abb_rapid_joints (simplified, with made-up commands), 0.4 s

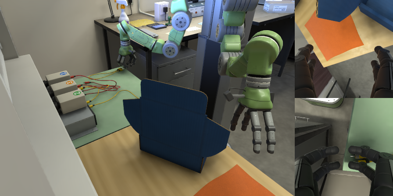R joints 48 -17 22 111 113 156 55, 273 -415 20, 0 0 -100, 98 17 0, 17, tips 18 -16 130, 18 17 131, -18 16 130, -18 -16 131. L joints 50 -25 70 84 126 140 135, 350 518 175, 22 26 -94, -48 -81 -34, 126, tips 18 74 147, 18 -74 147, -18 -74 147, -18 74 147. Torso joints 669. Base. Camera 838 744 619, -44 -71 -55, -84 54 -2
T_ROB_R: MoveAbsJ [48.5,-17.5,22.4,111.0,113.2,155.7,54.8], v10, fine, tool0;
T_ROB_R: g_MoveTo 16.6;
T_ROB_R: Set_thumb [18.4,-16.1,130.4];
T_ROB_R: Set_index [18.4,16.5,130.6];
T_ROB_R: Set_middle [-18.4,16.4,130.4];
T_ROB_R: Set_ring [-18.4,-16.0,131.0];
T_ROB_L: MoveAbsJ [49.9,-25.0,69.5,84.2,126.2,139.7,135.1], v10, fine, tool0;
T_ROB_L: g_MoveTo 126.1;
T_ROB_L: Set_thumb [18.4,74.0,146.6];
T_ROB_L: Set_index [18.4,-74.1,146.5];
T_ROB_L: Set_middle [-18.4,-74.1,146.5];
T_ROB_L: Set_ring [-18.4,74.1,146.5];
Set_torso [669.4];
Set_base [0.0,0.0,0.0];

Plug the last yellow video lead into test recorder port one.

T_ROB_R: MoveAbsJ [48.6,-15.4,17.3,111.5,118.5,150.0,59.7], v60, fine, tool0;
T_ROB_R: g_MoveTo 3.8;
T_ROB_R: Set_thumb [18.4,-10.2,130.4];
T_ROB_R: Set_index [18.4,9.3,130.6];
T_ROB_R: Set_middle [-18.4,9.2,130.5];
T_ROB_R: Set_ring [-18.4,-9.7,131.0];
Set_base [0.2,0.0,0.0];
